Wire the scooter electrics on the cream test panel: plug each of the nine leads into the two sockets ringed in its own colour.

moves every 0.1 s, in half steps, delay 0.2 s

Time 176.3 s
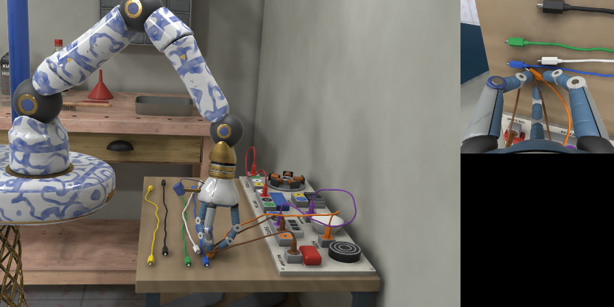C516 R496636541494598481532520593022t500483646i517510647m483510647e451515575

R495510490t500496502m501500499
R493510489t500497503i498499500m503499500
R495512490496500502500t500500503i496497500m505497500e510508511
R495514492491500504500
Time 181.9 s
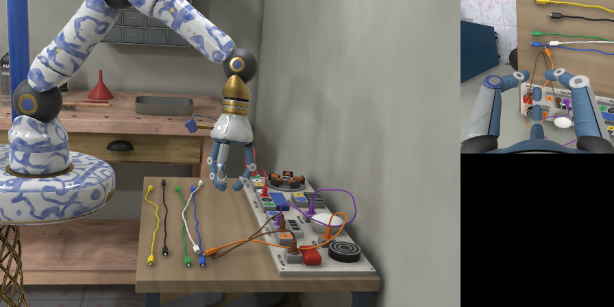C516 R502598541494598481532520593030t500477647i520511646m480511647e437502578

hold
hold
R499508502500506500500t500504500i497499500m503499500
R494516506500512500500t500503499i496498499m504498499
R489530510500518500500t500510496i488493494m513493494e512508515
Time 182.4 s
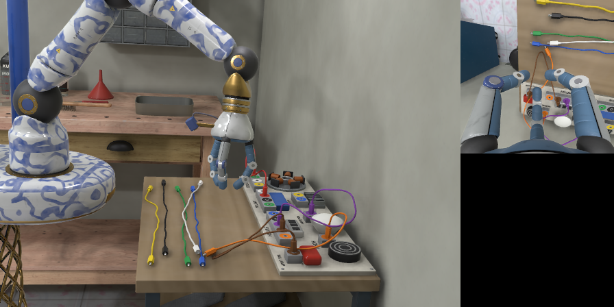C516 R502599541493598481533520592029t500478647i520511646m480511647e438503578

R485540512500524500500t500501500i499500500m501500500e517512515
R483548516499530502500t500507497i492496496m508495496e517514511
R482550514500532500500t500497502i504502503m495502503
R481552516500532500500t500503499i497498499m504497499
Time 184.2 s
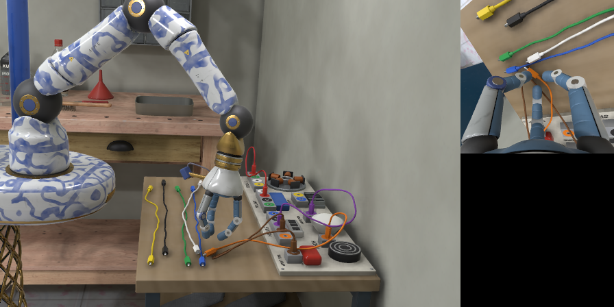C516 R496630546485598486570520569022t500481647i516509646m484509647e451515580

R519510488500504500500
R529514480500506500500
R535518477500506500500
R532522480500506500500
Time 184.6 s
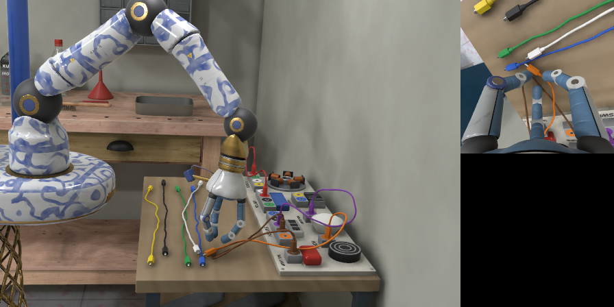C516 R500632543485598486572520567022t500481647i516509646m484509647e454518578

R521522485
R511520490
R505516492
R509510485
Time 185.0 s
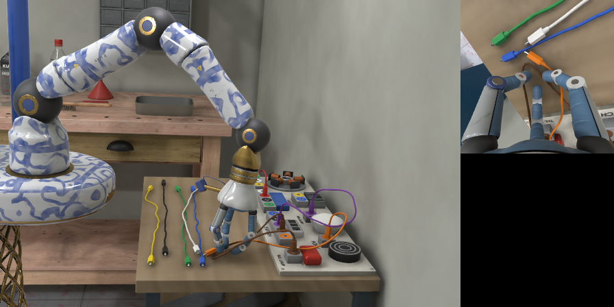C516 R505636540484598487573521565022t500481647i516509646m484509647e458525576

R513502475
R517500466
R519500462
R519496465
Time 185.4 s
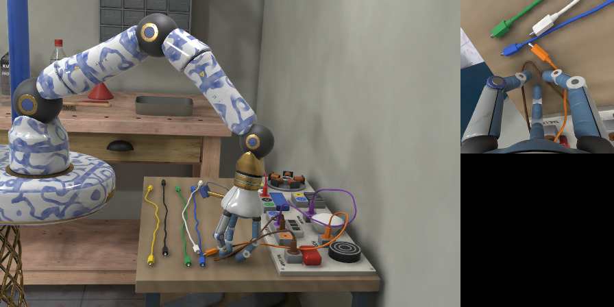C516 R508638535484598487573521565022t500481647i516509646m484509647e460528572

R513488475i500501500
R501474494
R492464514
R477470530
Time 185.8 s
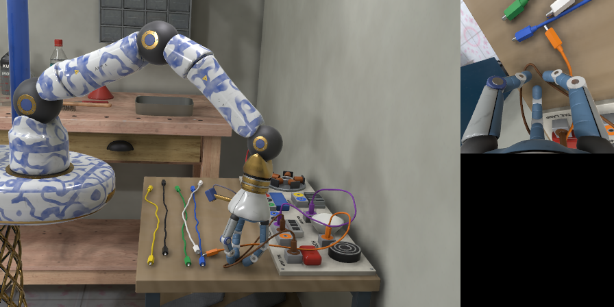C516 R511635530484598487573520565022t500481647i517510646m484509647e460530570

R466482540
R460492546
R457500546e482468533
R470506533
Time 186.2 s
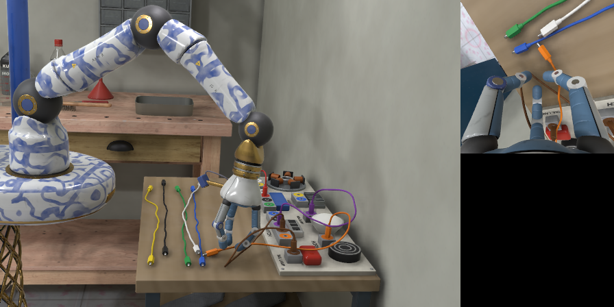C516 R504631538485598487573520565022t500481647i516510646m484509647e455521575

R485510517
R495508504
hold
R499500502
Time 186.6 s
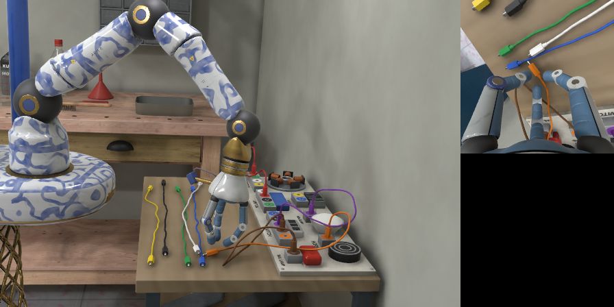C516 R500632543485598487573520565022t500481647i517510646m484509647e454519578

hold
hold
R499502497500516500500
R500504496500530500500
R499504494500534500500
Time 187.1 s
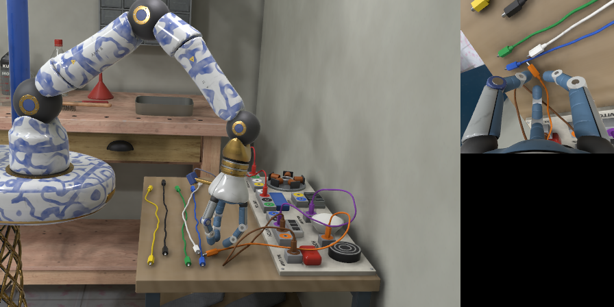C516 R499632543484598487576520561022t500481647i517510646m484509647e454519578

R498504496500534500500
R499504494500534500500
R499504494500530500500
R498508496500520500500
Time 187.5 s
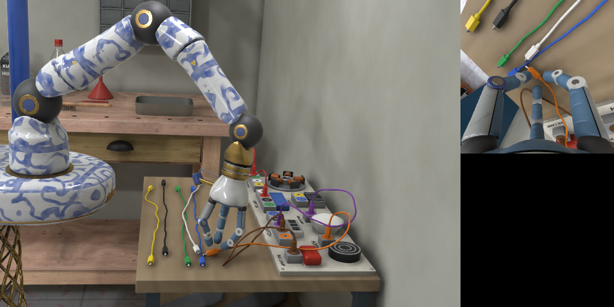C516 R499633542481598492589521540022t500481647i517510646m484509647e456522577

R497514498
R496520500
R496520500
R495512497
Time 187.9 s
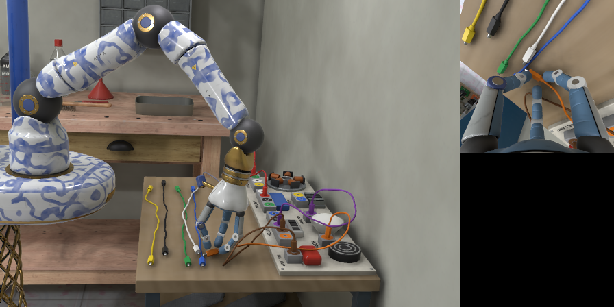C516 R498636541480598494593521532022t500481647i517510646m484509647e457523577

R492506497
R490506496
R489508495t500501501i498498500m502499500
R490510496498500503500t500498501i496497500m504498500
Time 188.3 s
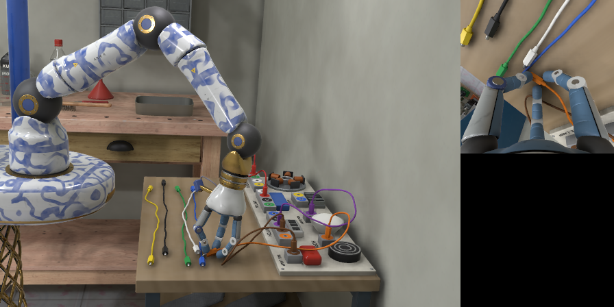C516 R497638541480598494593521532021t500483646i517510646m484509647e457524576

R494510499496500510500
R496510500496498514500i496498500m504498500
R492510497496500514500i501501500m504498500
R490504496496500510500t500504499i496498498m504498498
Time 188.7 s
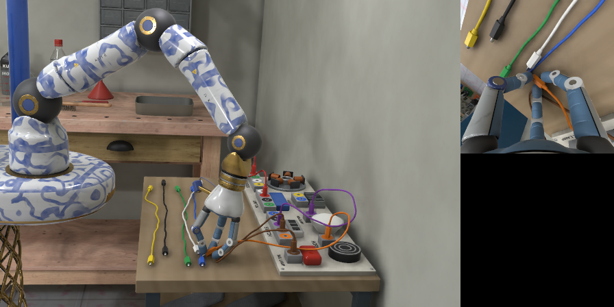C516 R496638540475596492591527532016t500481646i513507646m487507646e459526577

R492494497499500506500t500513495i486492492m514492492
R497478498t500520489i476487484m523487483
R500466500t500519489i474486482m525487481
R500474500m524488482
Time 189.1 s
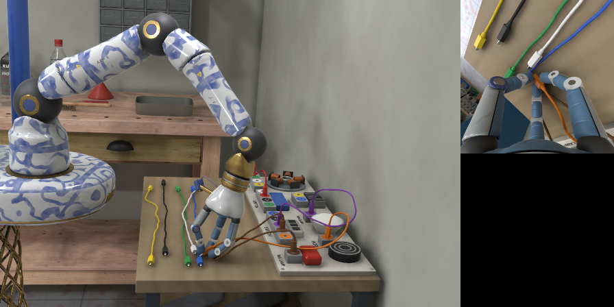C516 R495636540470595490590532531008t500487644i511505645m490504645e459526578

R500490500i476487483
hold
hold
R503488502498502496500
R507474504494504491500
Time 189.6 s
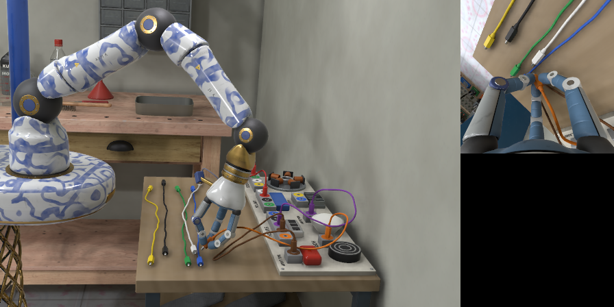C516 R495633540470595490590532531007t500488644i510505644m490503645e458524578

R515454507490508482500
R521440508487512475500
R524428510485514472500
R525422513484514469500
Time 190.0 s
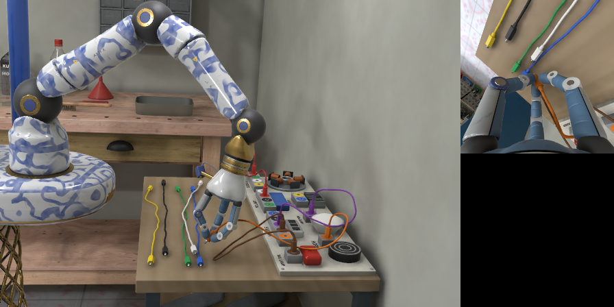C516 R497626541479597486594524525007t500488644i510505644m490503645e452516583

R527418514485514467500e446448542
R528418512487514468500
R534416514488514467500
R540414515490516468500
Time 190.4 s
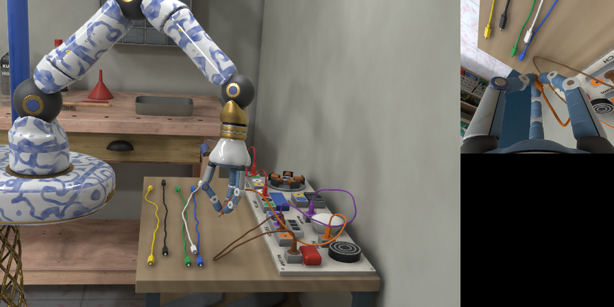C516 R503609543500597476599503513007t500488644i510505644m490503645e441505591

R548416518492516467500
R557424521497514467500
R561446524500514469500
R562476522504516472500
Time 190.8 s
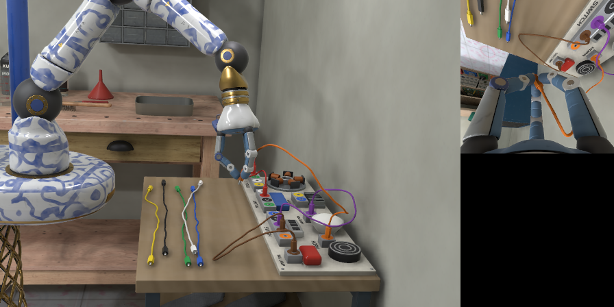C516 R513591547520593469598479502007t500488644i510505644m490503645e432499595

R556524520507516474500
R546566517509516477500
R541590514514516481500
R537602513517518480500
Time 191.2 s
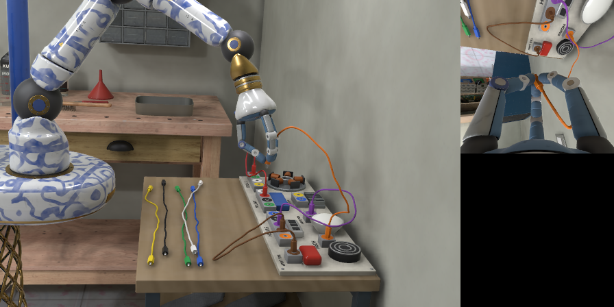C516 R526590551535588469591460489007t500488644i510505644m490503645e437503598

R533602511518518483500
R530598512517516484500
R524588508514512490500
R514574504509508494500
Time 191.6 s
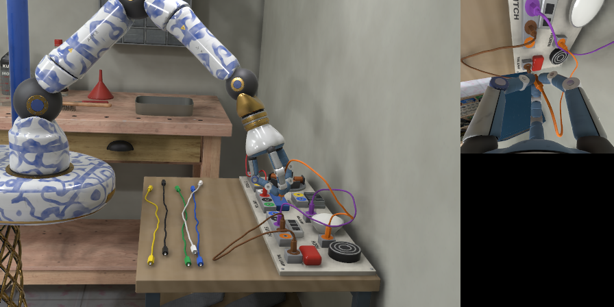C516 R535610554542587474583452471007t500488644i510505644m490503645e448512596

R505550503505504496500
R500528500
hold
R500504500
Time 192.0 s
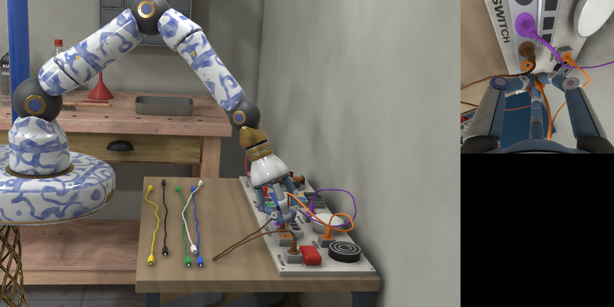C516 R538624555544586476579450464007t500488644i510505644m490503645e453518594

hold
hold
hold
R497508505507500504500
R496516507512500507500
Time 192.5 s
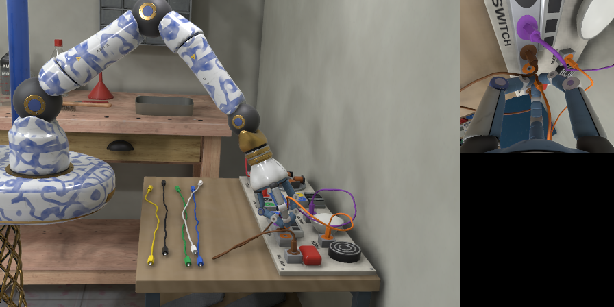C516 R538625555544586476579450464007t500488644i510505644m490503645e454518594

R499516502510500506500
R500512496
R502508497
R501508498
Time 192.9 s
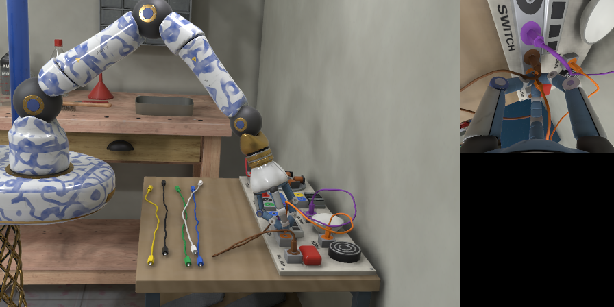C516 R537628556541589482581455461007t500488644i510505644m490503645e455519589

R500512500
R499514502
R499512502
hold
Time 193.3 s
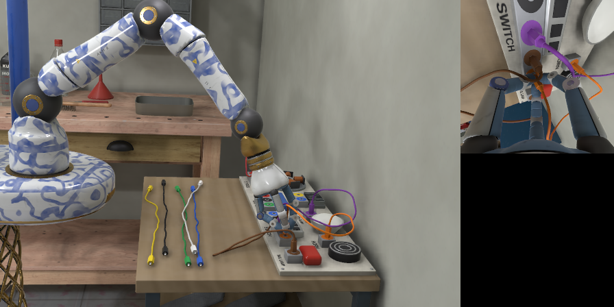C516 R538629556541589482580455461007t500488643i510505644m490504644e455520589

hold
R502516501t500522486i469483473m531484473
R504522500t500524484i467482471m533483471
R502526501m533482470
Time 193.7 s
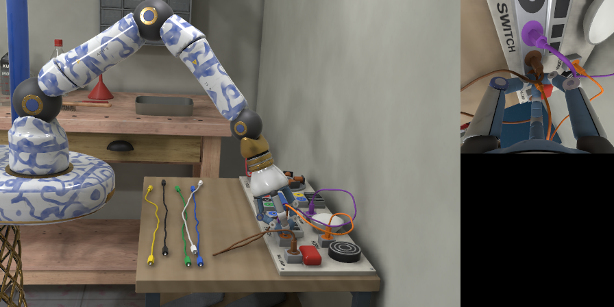C516 R538629556541589482580455461006t500488643i510505644m490504644e456520589

R501528503
R500520500
hold
R503520499
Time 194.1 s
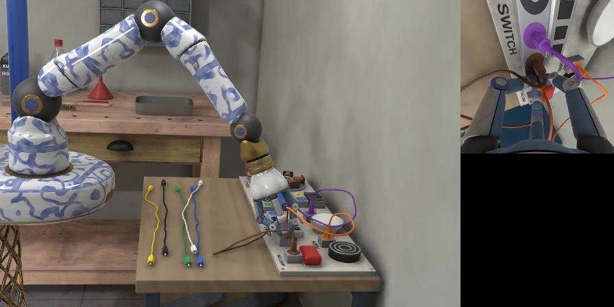C516 R538631556542589482580454461005t500491642i509507644m490505644e456521588

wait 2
R500510500
R500504500t500520487i468480471m533482471
R500502500t500514492i475484481m525486481
Rt500501500i492494495m508496495
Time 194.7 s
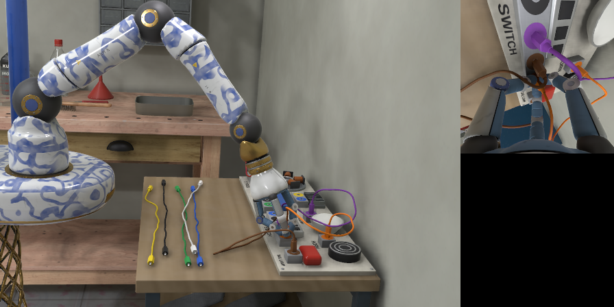C516 R538631556541589482580455461005t500491642i509507644m490505644e456521589

Rt500492504i506502502m494504502
Rt500490504i508504502m493506502
Rt500489505i508504502m492506502
Rt500487505i505503501m495503501
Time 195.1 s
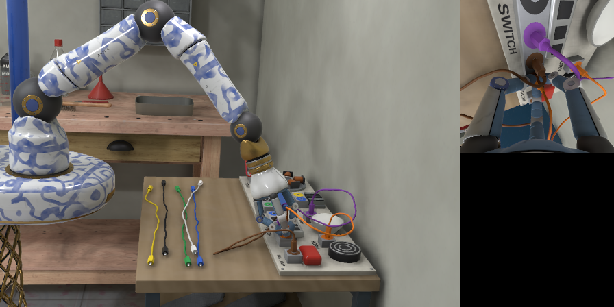C516 R537631556541589482581455461010t500489643i512507646m488506645e456521589

Rt500486506i501501500m499501500
Rt500483506i501500500m499500500
R497502501t500482506
R497494501t500479506i501501500m498501500
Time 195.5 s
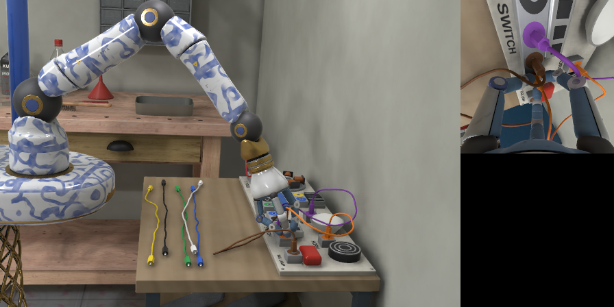C516 R538630556541589482580455461020t500487644i518511647m482510647e456520589

R491480504t500473505i506504500m494504500
R480466509t500473503i507504500m493504500
R469454516t500485501m495503500
R460442520t500504499
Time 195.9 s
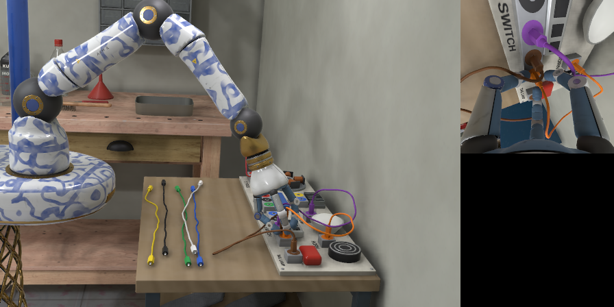C516 R536627556541589482581455461039t500466649i521512647m479512647e453517590

R458430519t500512498
R463418515499500502500t500512498
R471410513499498502500
R477408507498494503500
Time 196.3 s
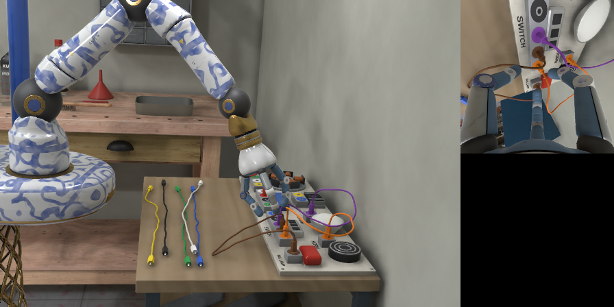C516 R528613560541589482581455462045t500466648i525514647m475514647e441505594

R481420500493486507500
R484436495488478511500t500503500i497498500m503498500e468480502
R489448491487472513500t500509500i495497500m505497500e478486498
R489456488486468515500t500505500
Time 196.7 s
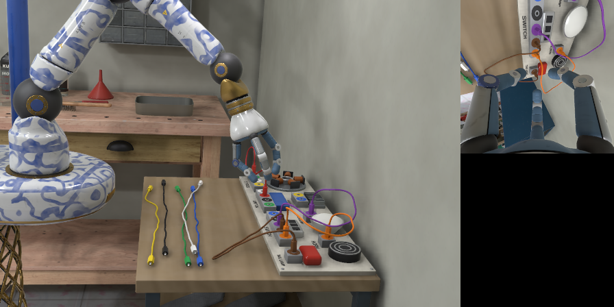C516 R523596561540590482585456470042t500471647i525514647m475514647e431498594

R487464487486468515500t500505500i495497500m505497500
R485474486486468515500t500504500i495497500m505497500
R481490481489466514500t500509496i490494495m510494495
R478508479489466514500t500502500i498499500m502499500
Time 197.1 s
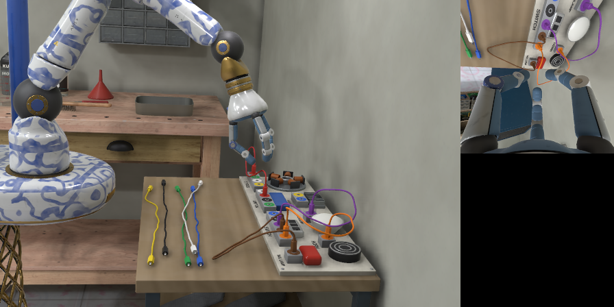C516 R520587558535592481593464495029t500478647i520511647m481511647e427496592

R474520477489468514500
R474526477489468514500i502502502
R476530478489466514500
R478534479491466515500
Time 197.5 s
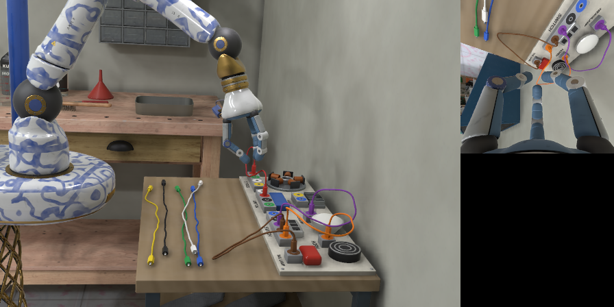C516 R514589554530594481594475522021t500481646i516509646m484509646e427496589

R477534481491466515500
R477534481491466515500
R477534481491466515500
R479534480492466514500
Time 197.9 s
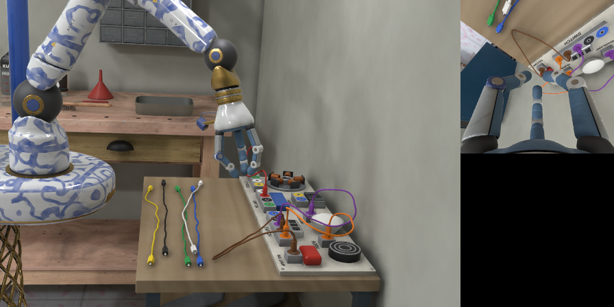C516 R509596549524595481587487548022t500481647i516510647m484509647e429497586

R479534480492466514500
R477534481493466515500
R478534482493466515500
R479536480493466515500
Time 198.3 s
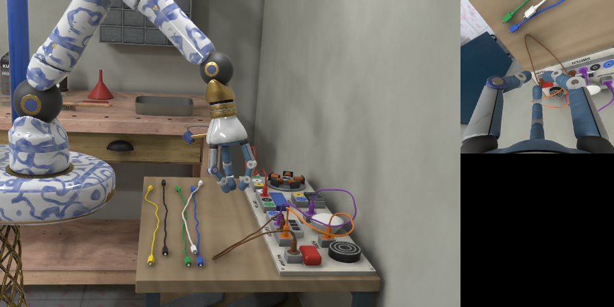C516 R504604545519596481572500569022t500481647i516510647m484509647e431498582

R481536481493466515500
R482536484496466514500
R480536483496466514500
R480536483495466516500
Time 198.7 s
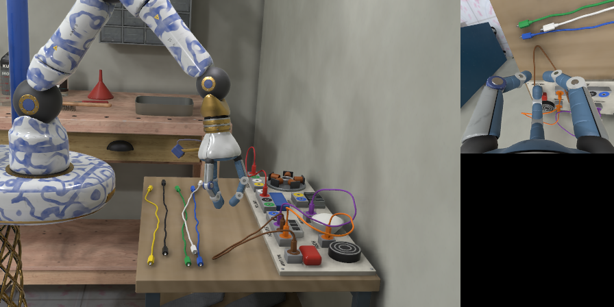C516 R500612541513597480551510585022t500481647i516510647m484509647e434500578

R482536484496466514500
R482538484496464514500
R482538484496464514500
R483538485498466515500e522518488
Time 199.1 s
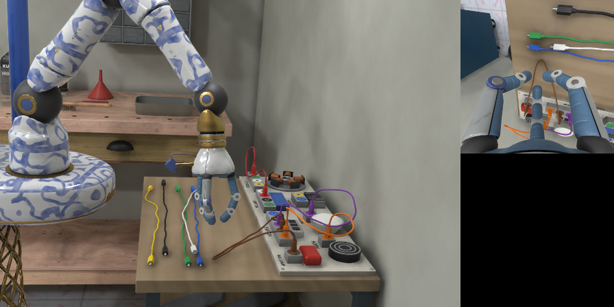C516 R496620537508598480526517595022t500480647i516510647m484509647e438503574

R487540487499470513500
R489540491498476511500
R493532493499484506500
R497522498501492503500
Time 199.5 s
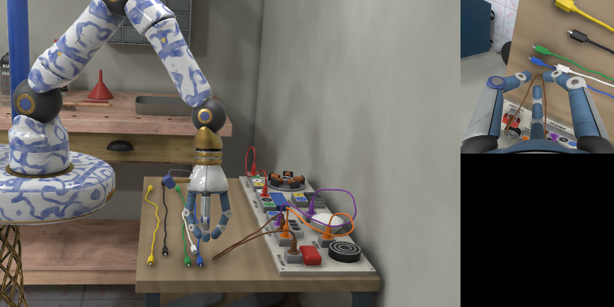C516 R492628534503598480500520598022t500480647i516510647m484509647e443508571

hold
R500502500
hold
hold
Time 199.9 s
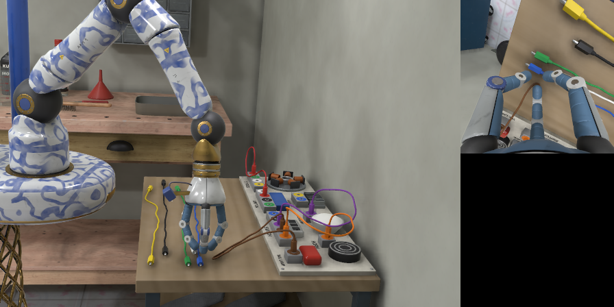C516 R491633534502598480494520598022t500480647i516510647m484509647e444509570

hold
R492510495500488500500
R486522489497480501500
R490526489498486499500
R497522493
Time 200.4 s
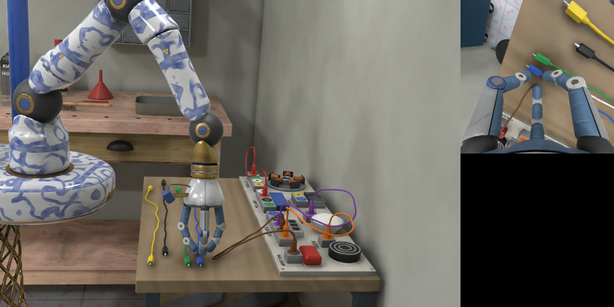C516 R490635533503598479486521597022t500480647i516510647m484509647e444510569

R500512493
R503506492
R502506489
R502506489499500502500t500501501i498498500m503498500
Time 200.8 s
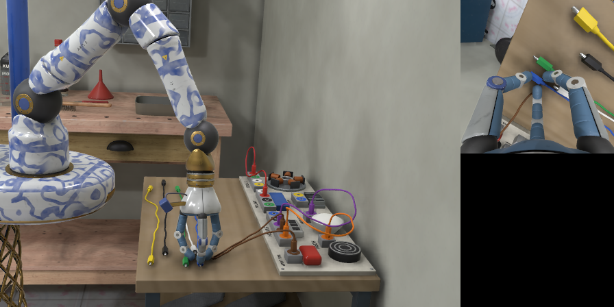C516 R490638531504598479484521596021t500482646i516510647m484509647e445511567

R501508491494500501500t500503501i496497500m505497500
R501510494491500499500t500498501
R500512496488500497500i496497500m505497500
R500510493487500499500i496497500m500500499
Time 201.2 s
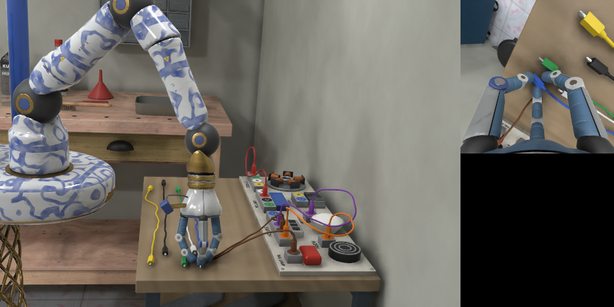C516 R490638529504597475484525596014t500486645i513508647m487508647e447512569

R500504493488500500500t500505499i495498498m505497498
R500494493t500510496i493497496m507497496
R500478496t500510496m509496496
R500466500i491495495m510495495
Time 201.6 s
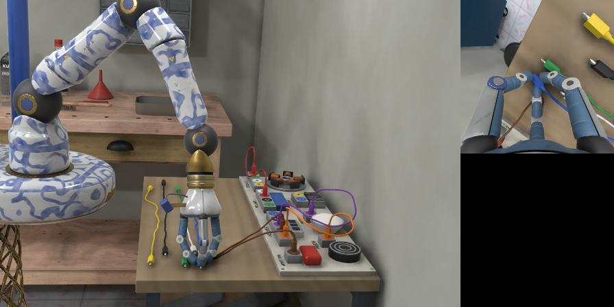C516 R490638528505595469484532594012t500485646i511506646m488506646e448513575

R499474502i490495495m511494494
Rt500506497i489494493m512493493
Ri488494493m513493493
Rt500507496i487494492m514493492
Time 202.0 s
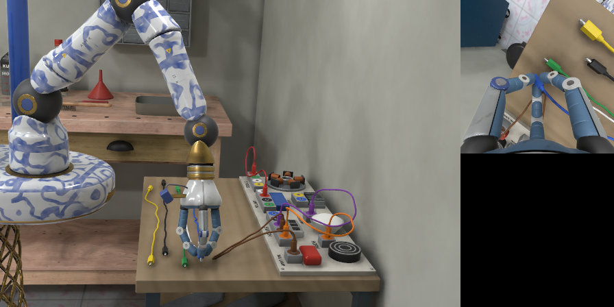C516 R490633528505595468485532593009t500488644i511505646m489506646e446510575

Rt500508496i486494492m515493491
Rt500509496i485494492m516492491
R502492501501504498500t500510495i484493491m517492490
R506480506502508497500i483492490m518491489
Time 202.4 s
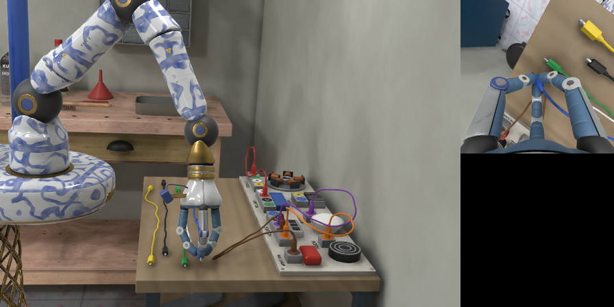C516 R490633528505595468485532593008t500488644i511505645m489505646e446510575

R512464515506514494500t500511494i482492489m519491488
R517446525512522491500i481491488m520490487
R523432535515528488500t500512493i480491487
R529430544517530487500t500513493m521489486
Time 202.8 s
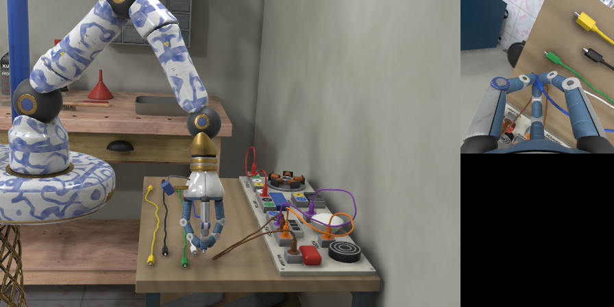C516 R493625531506596472496528596008t500488644i511505645m489505646e441506575

R534432547517530487500i479490486m522489485
R534432547517532487500t500514492i478490485m523488484
R534432552518532486500t500515491i477489484m524488483
R536434553518530486500t500516491i476489483m525487482
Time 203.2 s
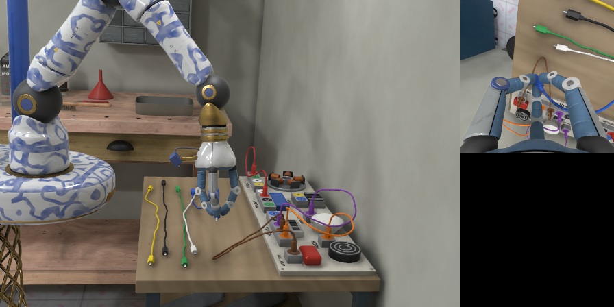C516 R500610541511598482521515597007t500489644i510505645m489505645e433500577

R537436551517530487500
R538438552517532487500
R537440554518532486500
R538442556518530486500i475488482m525487481
